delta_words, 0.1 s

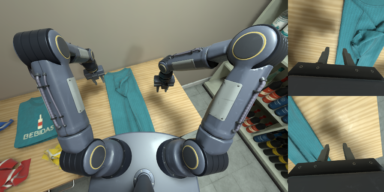R 112 629 400, 0 100 0, 100 0 1, 40. L -303 649 480, 0 100 0, 93 0 35, 40. Base. Head 0 60. Camera 1590, 0 87 49, 100 0 0

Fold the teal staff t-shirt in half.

R right 0 L right 19 away 5 cw 2 B505498519
